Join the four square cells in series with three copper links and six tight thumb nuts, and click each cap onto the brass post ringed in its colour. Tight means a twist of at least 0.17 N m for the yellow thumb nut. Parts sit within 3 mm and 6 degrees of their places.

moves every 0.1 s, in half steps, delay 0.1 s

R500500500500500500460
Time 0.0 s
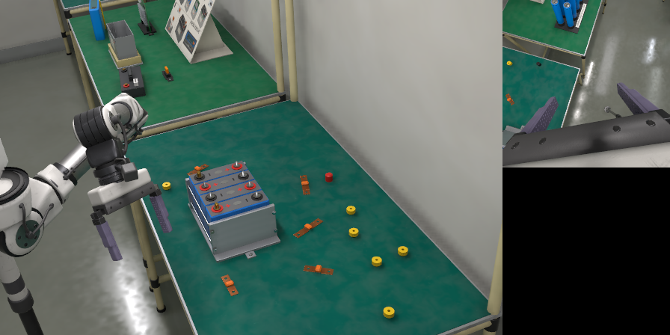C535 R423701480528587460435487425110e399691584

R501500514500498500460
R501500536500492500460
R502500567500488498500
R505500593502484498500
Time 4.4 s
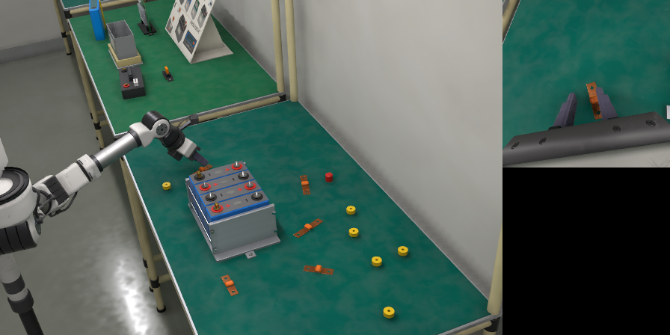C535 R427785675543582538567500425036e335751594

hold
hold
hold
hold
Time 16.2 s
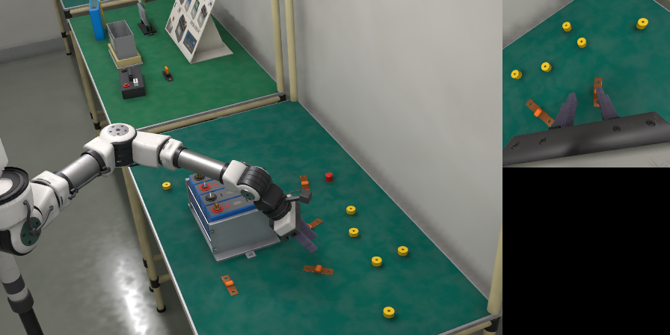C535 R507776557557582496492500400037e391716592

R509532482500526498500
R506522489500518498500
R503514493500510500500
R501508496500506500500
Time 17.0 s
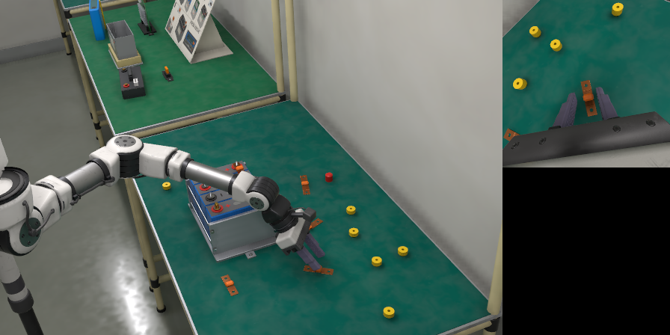C535 R510784552555582483470500405037e393723590

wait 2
R502508500500498500500
R502514498
R502520498500498500500
R502520500500498500500
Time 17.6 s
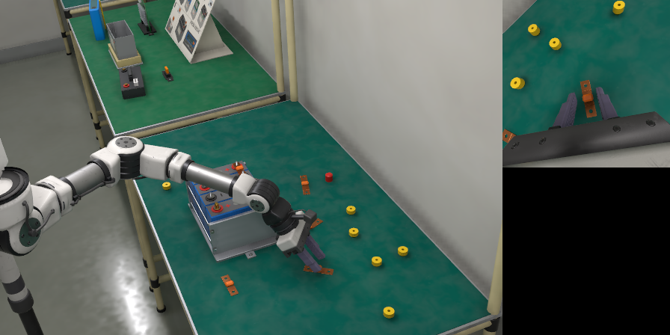C535 R510786552555582483471500404037e393723590

R502516500
R500510498
R500506498
R500502500
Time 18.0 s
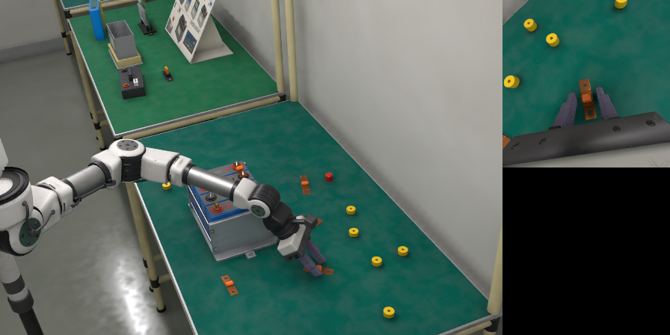C535 R510789551555582484471500404037e394725589

hold
R500498500500500500463
hold
R500500500
hold
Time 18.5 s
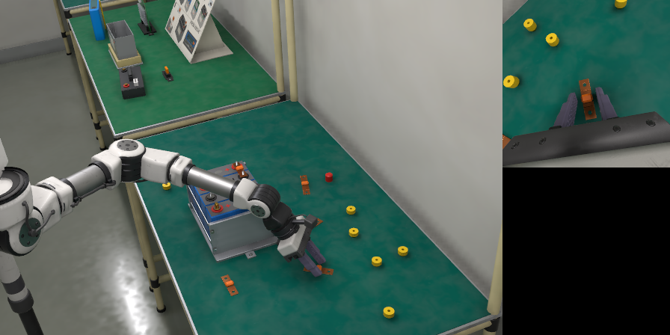C535 R510789552555582484471500404028e394725589

hold
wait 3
R500492500
R498478502
R494454509500510500500
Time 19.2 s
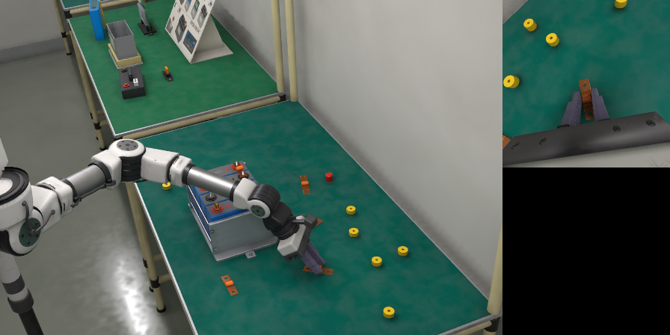C535 R510789552555582484471500404020e394725589

R483436517500522500500
R469422532500530500500
R461414544498534500500
R456412551498536500500
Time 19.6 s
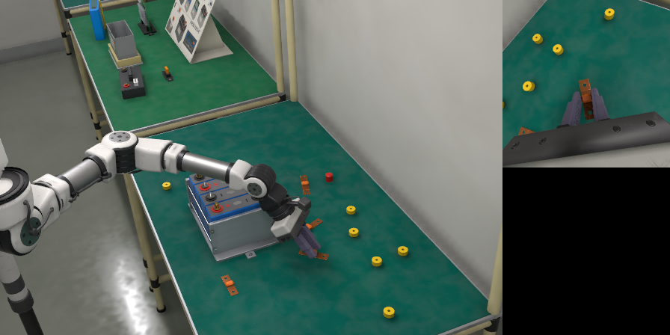C535 R506776555552582477459501409020e389720593

R453414553500536500500
R451418556500536500500
R448422560498538502500
R441438568498538502500
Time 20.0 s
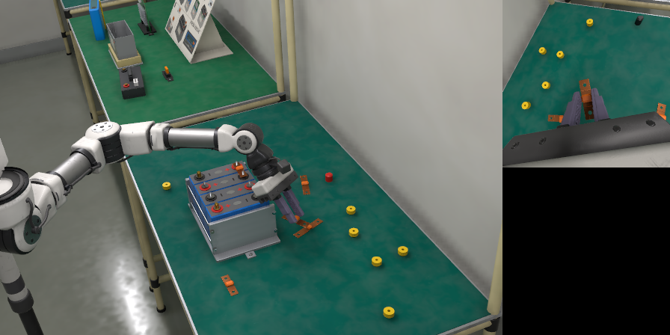C535 R495756568543582462434500425020e379714598

R434458575500538500500
R431480582500538500500
R430496582500536500500
R439508568500530502500
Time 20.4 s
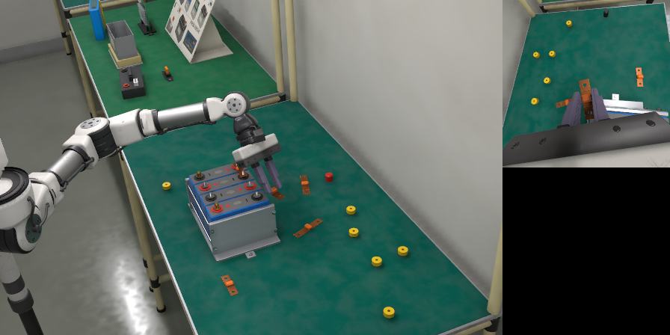C535 R482748582533582453417501444020e375714599

R454514551500526502500
R472516534500518502500
R483514519500512502500
R492510510500508500500
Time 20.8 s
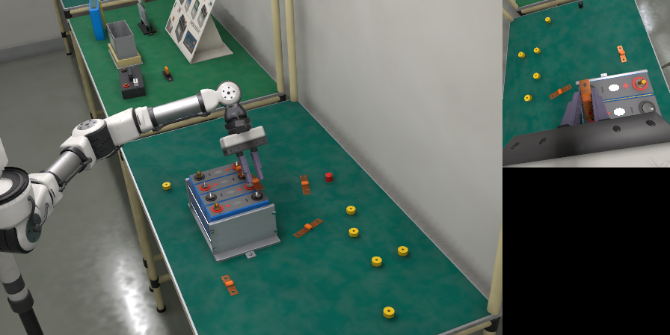C535 R472750594523582447408500461020e373715600

R497506505
R498504502
hold
hold
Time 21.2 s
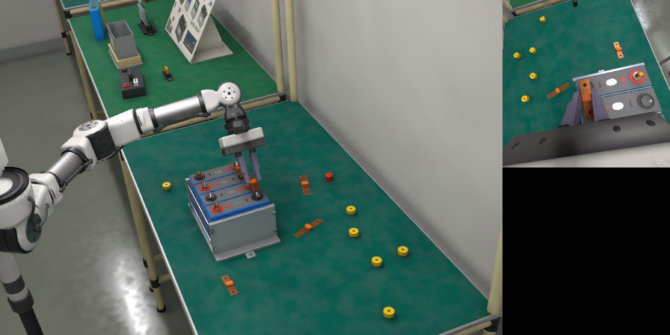C535 R471751595521582447407500464020e373716600

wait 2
R498504500
R498508498500502500500
R500510498
R500510500
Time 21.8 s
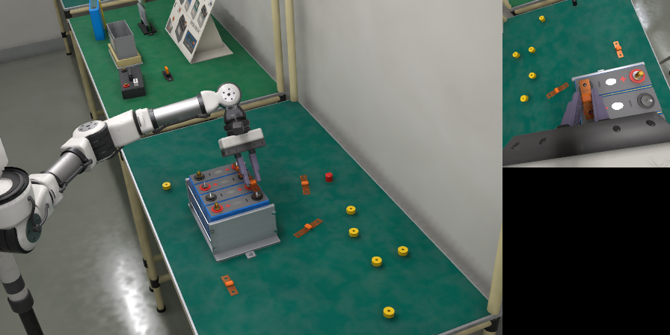C535 R471752595521582446407500464020e373716600

R500512500
R500512500
R500512500
R500510500
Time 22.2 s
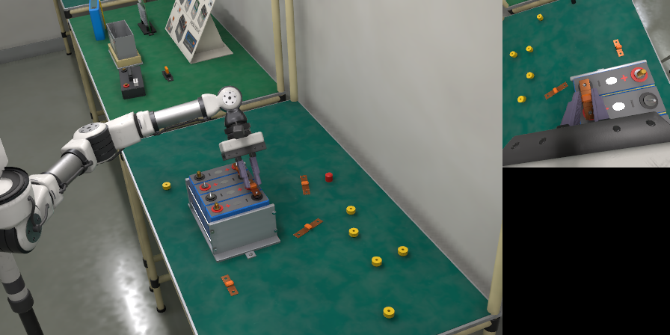C535 R471755595520582446406500465020e373717600

R500510500
R500510500
hold
hold
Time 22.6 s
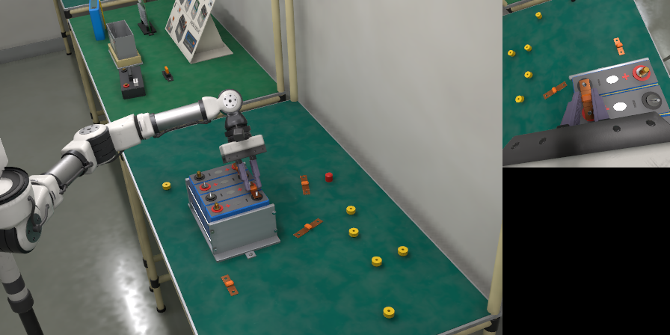C535 R471757595521582446406500465020e373718600

R500504500500500500510
R500504500500500500508
hold
hold
hold
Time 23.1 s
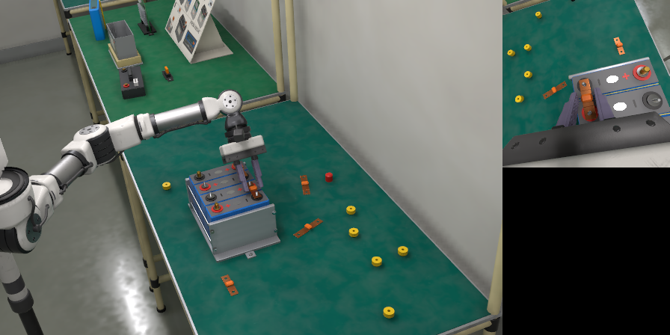C535 R471757595521582447406500465030e373719600

hold
hold
hold
R500488500
R500476500500498500509
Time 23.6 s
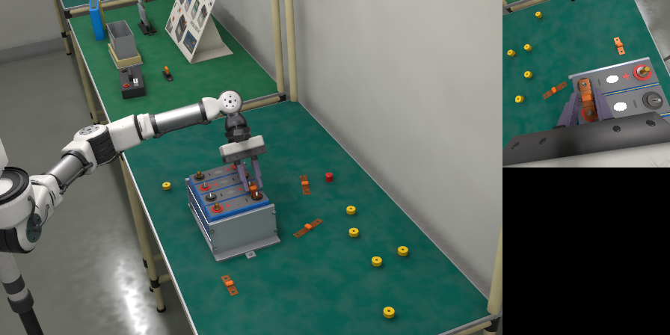C535 R471757595521582447406500465028e373719600

R502476498500488502500
R501482494502478502500
R500486490504470501500
R498484488504466501500
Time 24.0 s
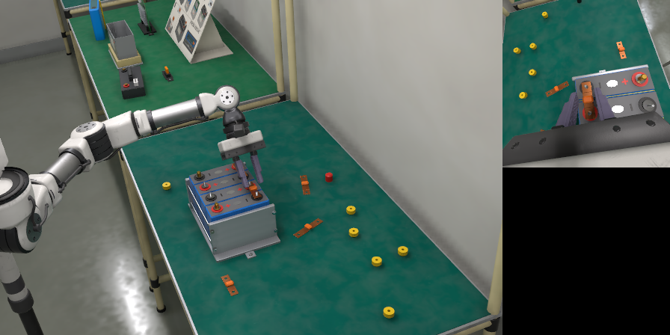C535 R471752594526583450411500454037e368716601

R497486484503464504500
R496490480503464504500
R496494478505464503500
R494496477503462504500
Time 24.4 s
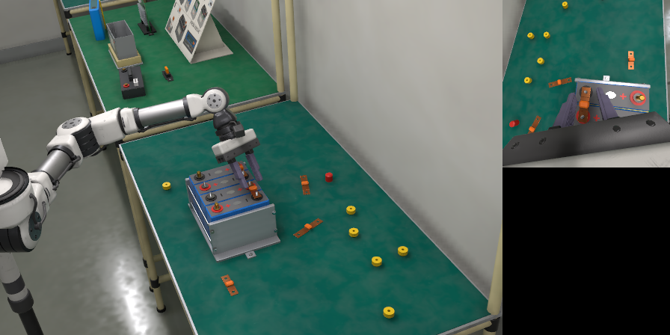C535 R470750591535585459424500435037e361714602

R493496475503462504500
R493498475503464504500
R493500473503464504500
R491500473503464504500
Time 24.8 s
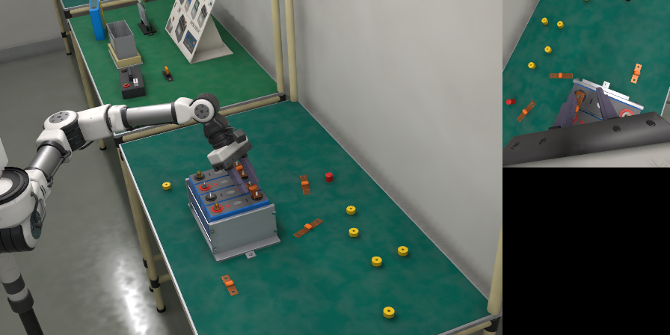C535 R469749585543587474448500414037e353707603

R491500471501464504500
R491500473501462504500
R491500473501462506500
R489500472501464506500
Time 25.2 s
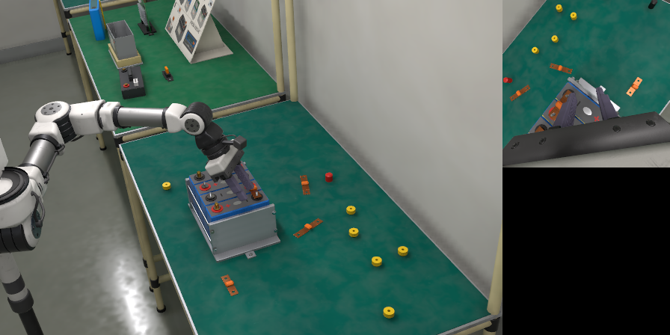C535 R467749579546588488474500403037e352699603

R489500472501464504500
R491500471501462504500
R491502473499462506500
R489504474499462506500
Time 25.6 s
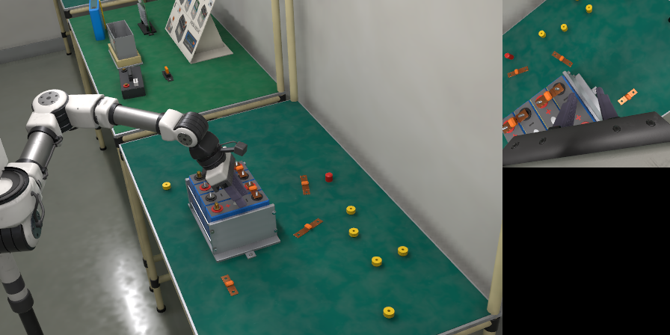C535 R465750573545589499498500400037e353693602

R489504474499464504500
R489506474499464504500
R489508475499462506500
R489512475499462506500
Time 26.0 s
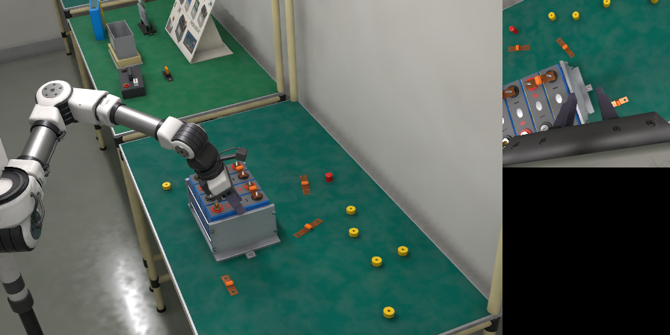C535 R462751567539591511529500404037e360685599

R490514477499464504500
R490518479499464504500
R491522481497462505500
R491524481497462505500
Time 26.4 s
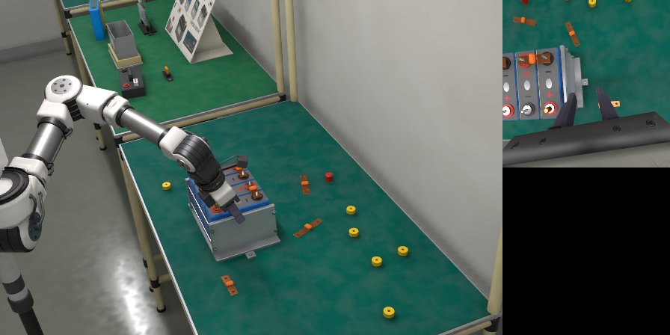C535 R461754563533593519551500414037e365683597

R491526483499464504500
R491526483499464504500
R491528483496464503500
R491528483496462503500
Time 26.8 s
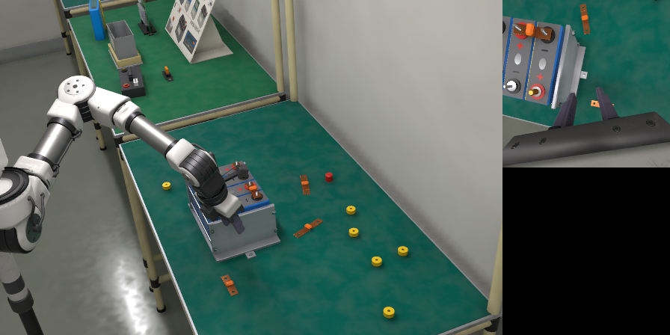C535 R458760558522594526575500434037e375684595

R493528483496462503500
R492530481496464503500
R491530481494464503500
R491528481496464503500
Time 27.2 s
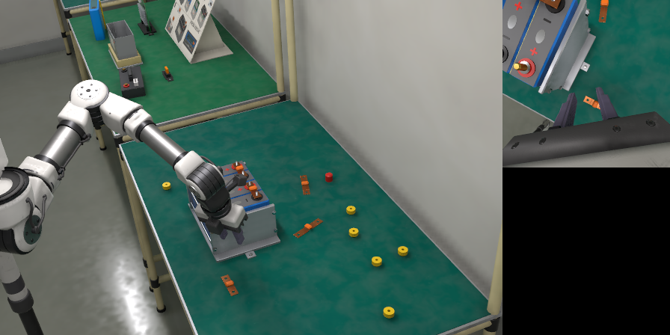C535 R457766555513595528591500458037e382687593

R492528481496464503500
R492530481496464501500
R491530483496462501500
R491528483496462501500
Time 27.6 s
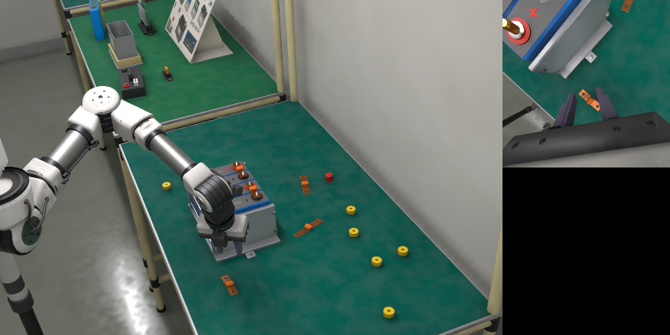C535 R455772551506596527598500481037e386690592

R493528483494464501500
R493530483494464501500
R493530485496464499500
R496530487496464499500
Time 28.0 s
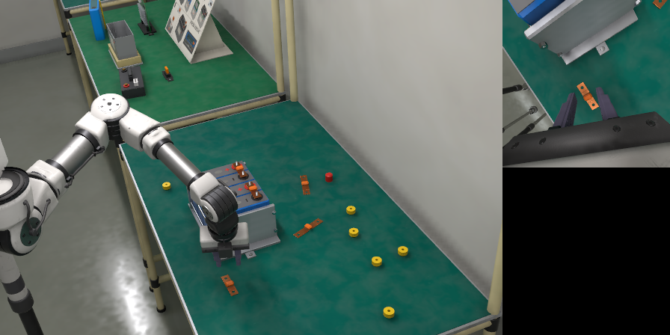C535 R453779547497597524599500512037e391696591

R496526489496470499500
R496520491498476498500
R497512494498484500500
R499508496498488500500
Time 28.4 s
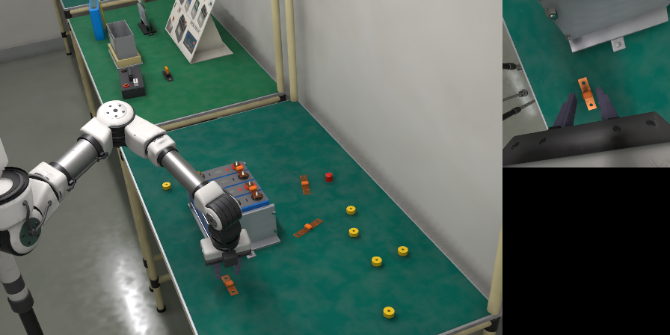C535 R452784545493598520594500533037e392700590

R500506498
R500504498500498500500
hold
hold
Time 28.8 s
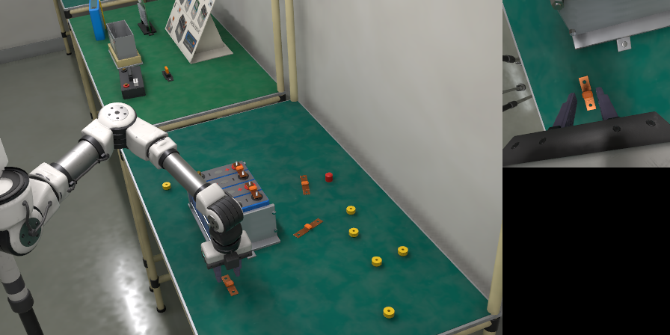C535 R452785545492598519593500537037e393700590

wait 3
R500508500500498500500
R500516498500496500500
R502520498500496500500
R502520500
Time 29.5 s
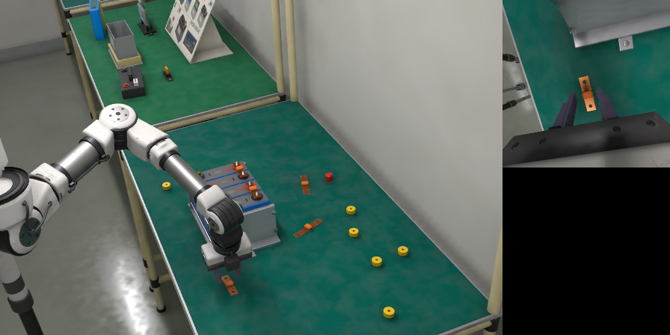C535 R452787544492598519592500539037e394702590

R502516500
R500512500
hold
hold
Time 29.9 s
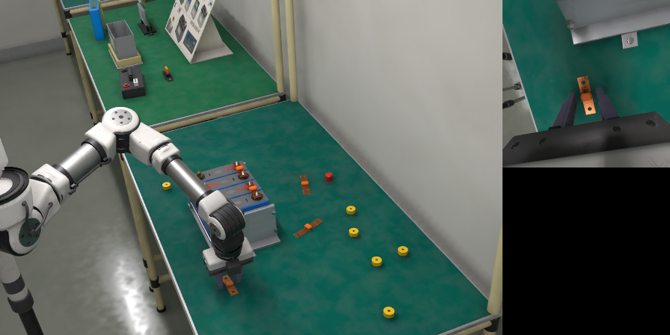C535 R453790544492598519592500539037e394703590

R500500500500500500463
hold
hold
hold
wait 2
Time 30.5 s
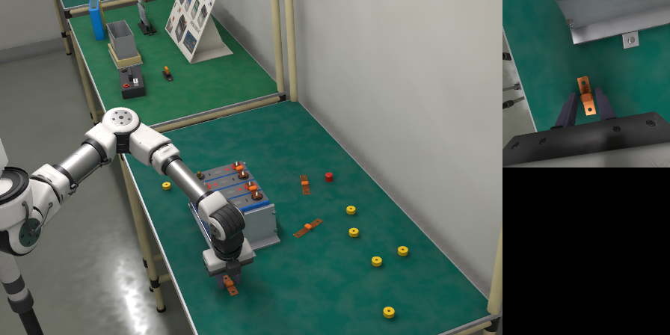C535 R453791544492598519592500539021e394704590

hold
hold
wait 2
R500490500
R500476500
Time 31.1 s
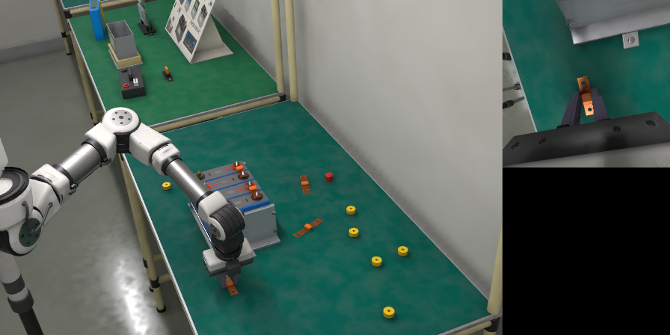C535 R453791544492598519592500539020e394704590

R499456504
R498436511
R497418519e473462509
R494408525
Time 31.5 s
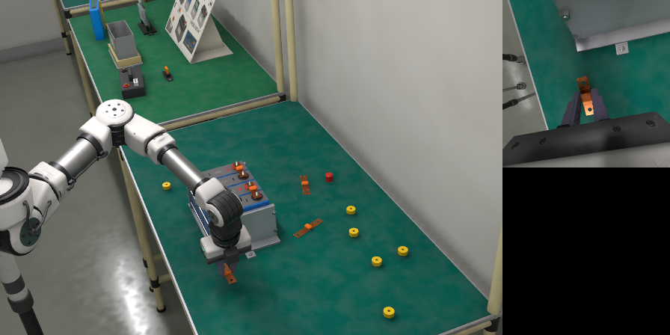C535 R452777546492598519592500539020e390696591

R493404530
R494402534500502500500
R491408542
R488420555
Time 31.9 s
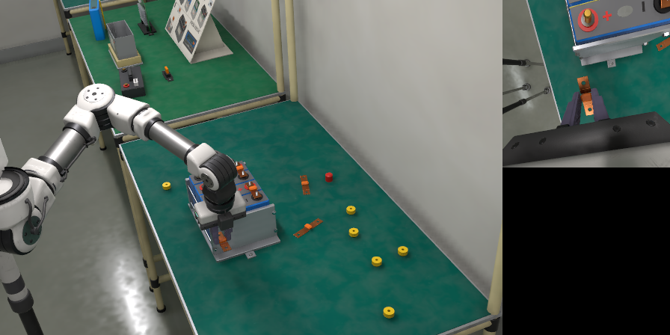C535 R451758552493598519593500538020e384688593

R483448574
R480474589
R477490600500502500500
R478498602e440512519
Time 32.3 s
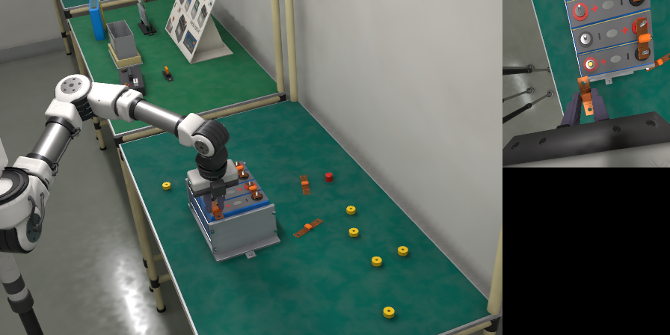C535 R447749569492598519593500538020e371682595

R475502600
R477504596
R480506581
R485510564500502500500
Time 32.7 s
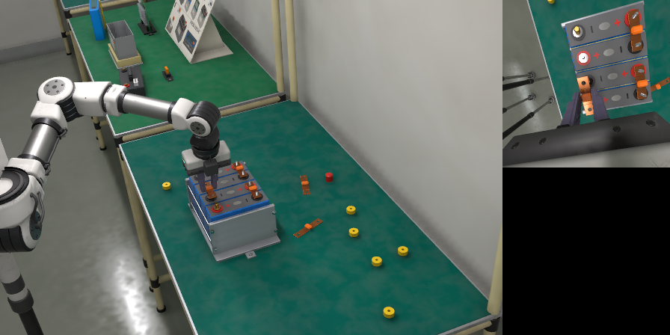C535 R442749590492598519593500537020e359684599

R490514545
R495514527
R497510515
R497506507
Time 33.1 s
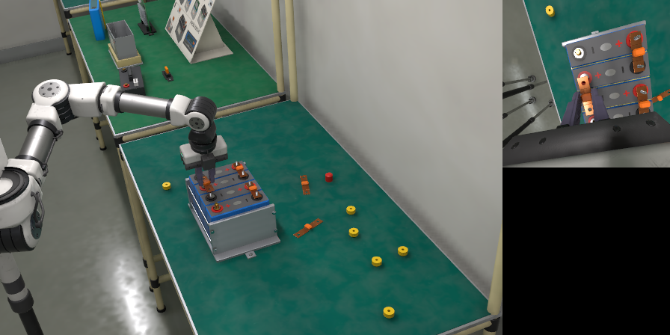C535 R440752599493598519593500536020e355686600

R498502502502500500500
hold
hold
hold
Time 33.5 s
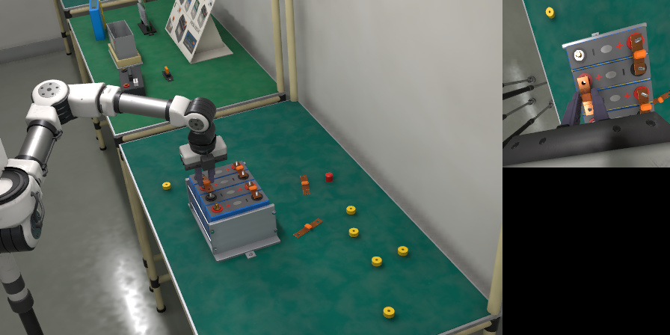C535 R439752600493598520593500536020e355687600

hold
R502506500
R502512502
R500512502
R500510500
R500512500500502500500
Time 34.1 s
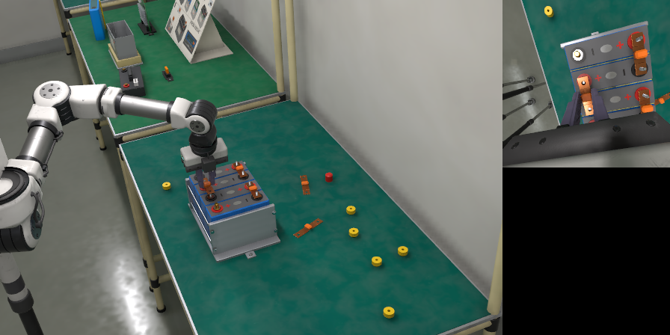C535 R440754600493598520593500536020e355688600

R500512500
R500512500
R500512500
R500510500
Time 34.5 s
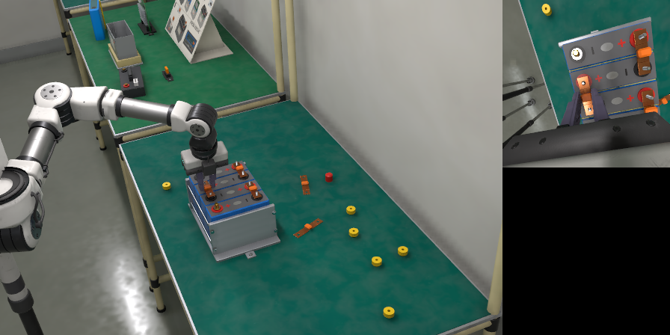C535 R440757600493598520594500535020e355689601

R500508500
hold
hold
R500504500498500500510
R500504500498500500508
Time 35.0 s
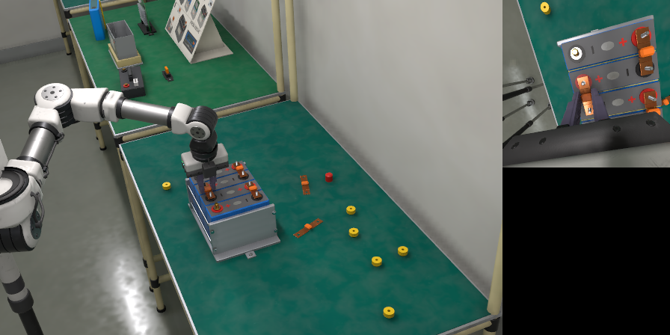C535 R440758600493598520594500535020e355689601

hold
hold
hold
hold
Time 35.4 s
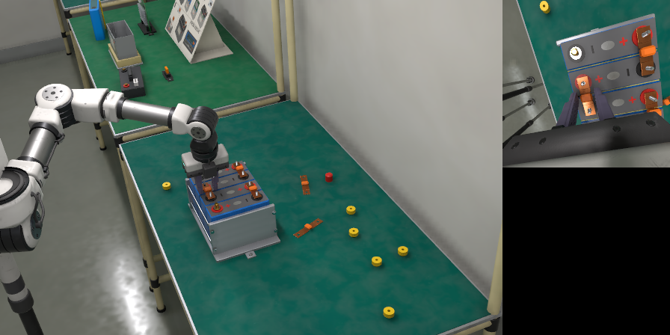C535 R440758600493598519594500535029e355690601

hold
hold
R500488500
R496474503500498500512
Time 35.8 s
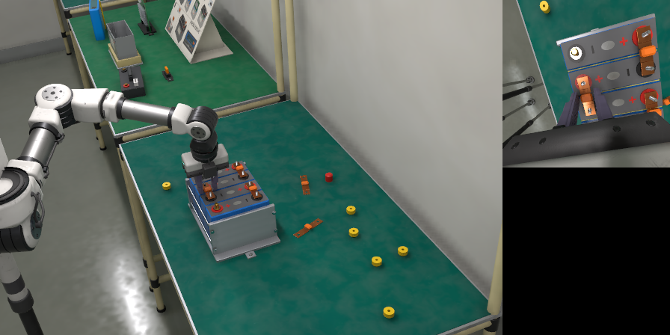C535 R440758600493598519594500535028e355690601

R484464521498494498500
R469462542495490497500
R453474564493486497500
R441490578493486497500
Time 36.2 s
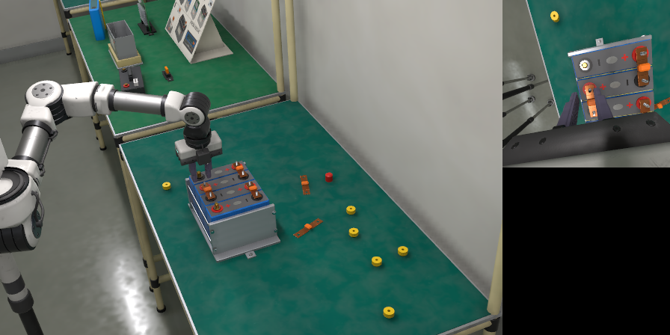C535 R435751606493598517592499540035e350687600

R434504585491486497500e438522503
R434514585493486497500
R439534580493484495500
R444554573493484495500
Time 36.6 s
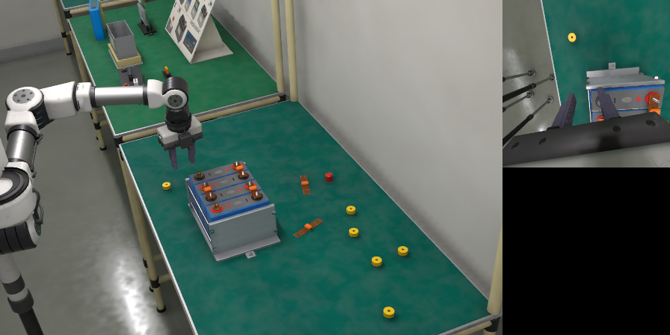C535 R421752624494599510587500550040e337690601

R449568568493486497500
R453574564495486497500
R452576562495486495500
R454574559495486495500
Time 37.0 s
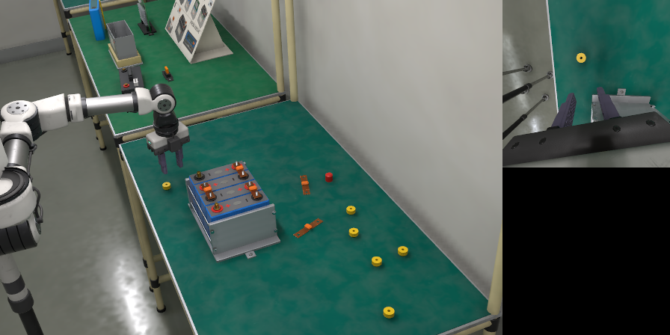C535 R409769641497600504580500561040e329702601

R464566547495488497500
R474556535497492496500
R484540523497494496500
R488528514
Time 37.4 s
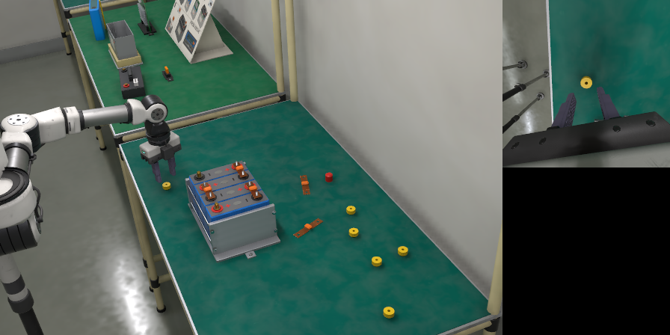C535 R403781648500600500575500566040e327708602

R495518507500498500500
R496510503
R500504500500498500500
R500500500
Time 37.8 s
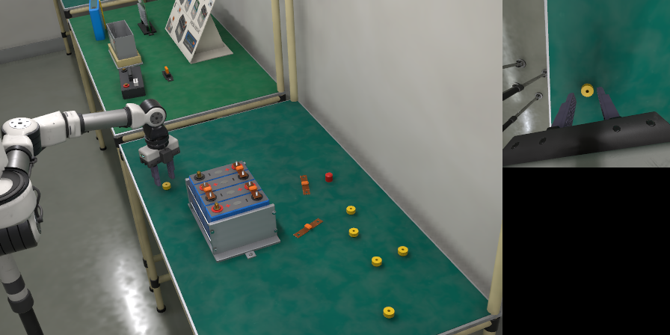C535 R402784650500600500574500567040e327711602

hold
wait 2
R500506502
R502514502
R502518502
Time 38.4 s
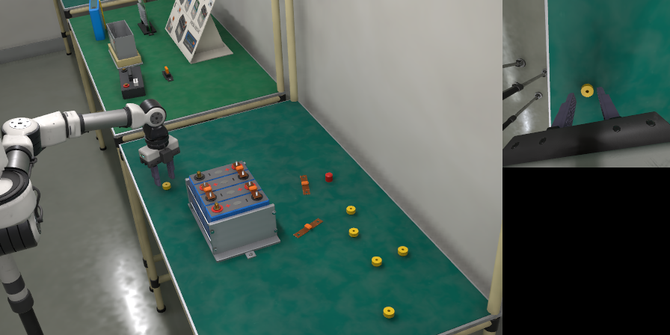C535 R402784650500600500574500567040e327711602

R502518502
R500514500
R500510500
R500506500
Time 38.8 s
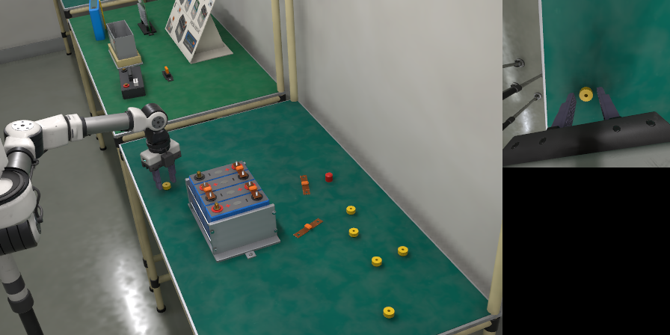C535 R402788650500600500574500567040e328713602

hold
hold
R500500500500500500460
hold
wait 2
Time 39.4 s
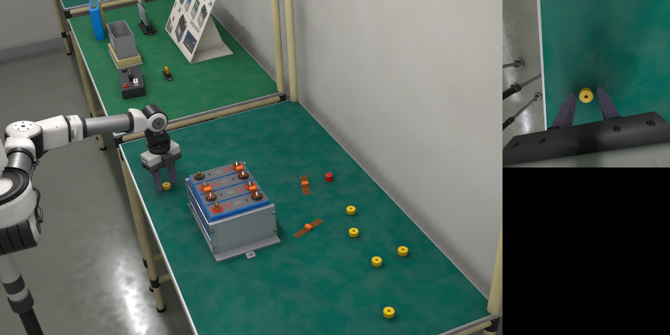C535 R402789650500600500574500567040e328713602

hold
hold
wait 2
R500490500
R502478498500502500500
